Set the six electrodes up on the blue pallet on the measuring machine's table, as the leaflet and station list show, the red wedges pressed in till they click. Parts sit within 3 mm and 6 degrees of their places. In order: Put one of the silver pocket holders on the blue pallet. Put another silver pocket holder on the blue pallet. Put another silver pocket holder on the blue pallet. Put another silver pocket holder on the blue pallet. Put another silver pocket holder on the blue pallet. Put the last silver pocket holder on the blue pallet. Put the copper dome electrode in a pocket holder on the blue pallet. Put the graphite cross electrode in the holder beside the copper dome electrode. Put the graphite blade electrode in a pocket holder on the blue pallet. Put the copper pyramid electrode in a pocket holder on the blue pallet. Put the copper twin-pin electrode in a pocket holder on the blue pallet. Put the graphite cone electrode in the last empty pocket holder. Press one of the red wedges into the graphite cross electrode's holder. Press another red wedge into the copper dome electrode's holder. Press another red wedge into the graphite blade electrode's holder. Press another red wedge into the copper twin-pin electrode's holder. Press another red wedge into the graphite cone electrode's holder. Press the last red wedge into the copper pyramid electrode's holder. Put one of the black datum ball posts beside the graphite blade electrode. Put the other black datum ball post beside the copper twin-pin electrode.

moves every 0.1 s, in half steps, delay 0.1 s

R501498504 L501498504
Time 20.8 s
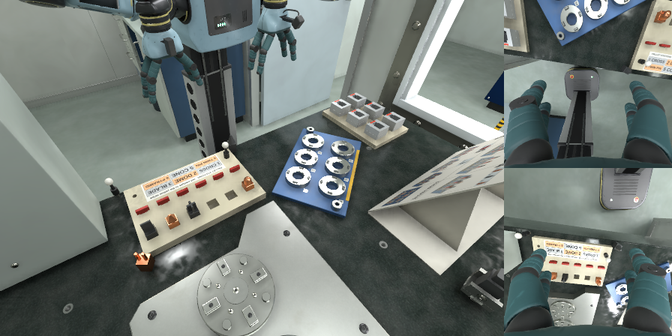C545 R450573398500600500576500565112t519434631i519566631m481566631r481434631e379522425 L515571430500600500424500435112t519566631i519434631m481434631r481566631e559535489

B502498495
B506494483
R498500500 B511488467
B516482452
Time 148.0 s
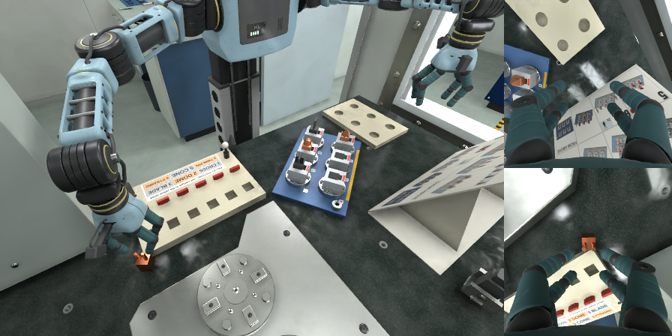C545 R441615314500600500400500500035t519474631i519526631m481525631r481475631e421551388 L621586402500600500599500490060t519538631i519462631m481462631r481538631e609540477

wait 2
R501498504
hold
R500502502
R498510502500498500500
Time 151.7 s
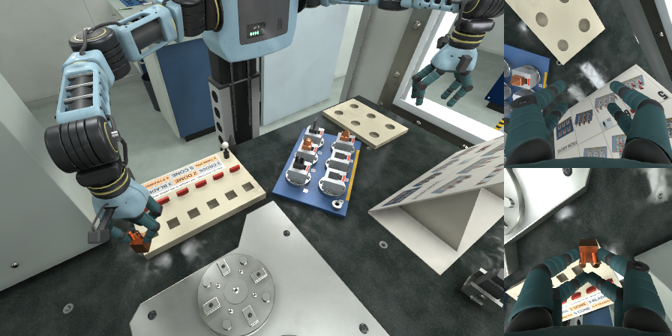C545 R447605316500600499400500493018t519484630i519518631m481505626r481494626e419549389 L621586402500600500599500490060t519538631i519462631m481462631r481538631e609540477

R659482574502452502500e531498482
R664492579502450500500
R666496581502450500500
R666498581502450498500
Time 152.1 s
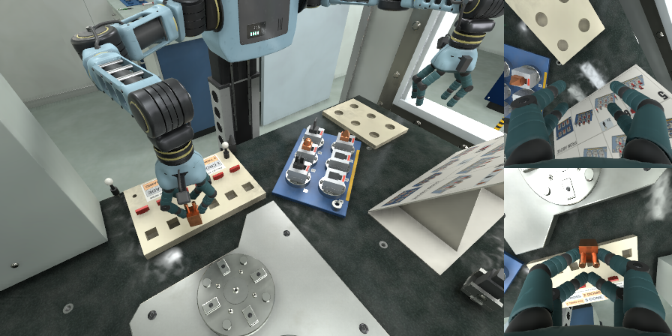C545 R477600330499600499407499462018t519484630i519518631m481505626r481494626e425548386 L621586402500600500599500490060t519538631i519462631m481462631r481538631e609541477

R666498581502450498500
R664496581502450498500
R664496581500450500500
R664496579500452500500
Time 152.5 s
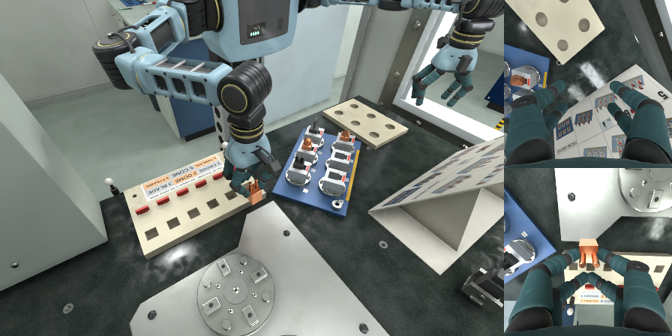C545 R502600342500600500421500439018t519484630i519518631m481505626r481494626e436550381 L621586402500600500599499490060t519538631i519462631m481462631r481538631e609541477

R664498579500452500500
R662506579500452498500
R655518576500452498500
R626534561500460498500
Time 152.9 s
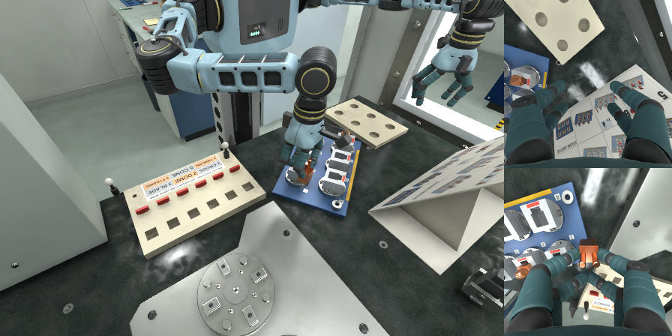C545 R531601355498600500442499419018t519484630i519518631m481505626r481494626e459551379 L621586402500600500599500490060t519538631i519462631m481462631r481538631e609540477

R591544545500472498500
R547536526500484498500
R519520513
hold
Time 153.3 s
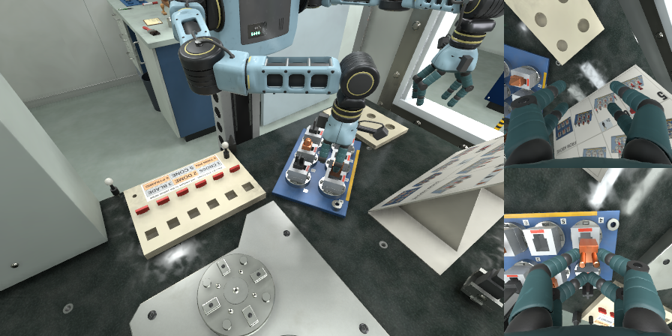C545 R550607364498600500459500409018t519484630i519518631m481505626r481494626e476554382 L621586402500600500599500490060t519538631i519462631m481462631r481538631e609541478

Rt499520492
R498498500
hold
hold
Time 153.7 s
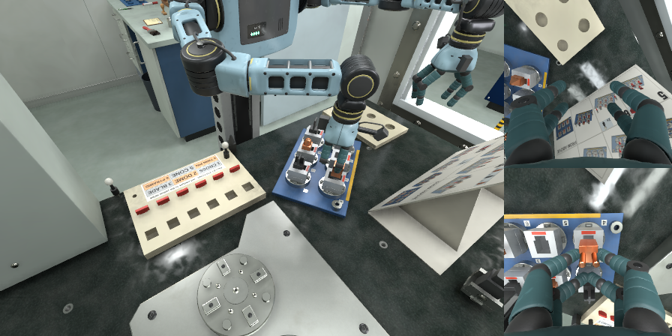C545 R550608364499600500460500408018t518483630i519518631m481505626r481494626e476554382 L621586402500600500599500490060t519538631i519462631m481462631r481538631e609540478

R498498502500500498500
hold
hold
hold
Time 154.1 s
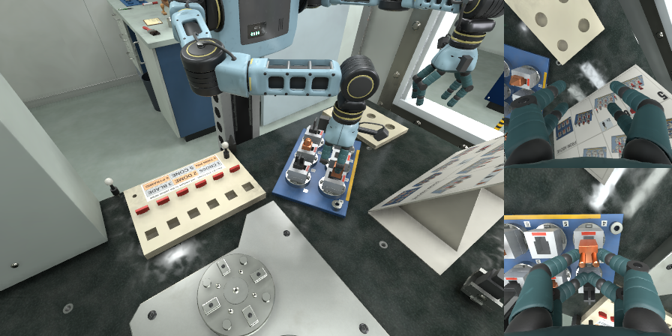C545 R550609364500600500460500408018t518483630i519518631m481505626r481494626e476554382 L621586402500600500599500490060t519538631i519462631m481462631r481538631e609541478

hold
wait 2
R490504504491498483500
R485512507482498469500
R481516509482498465500
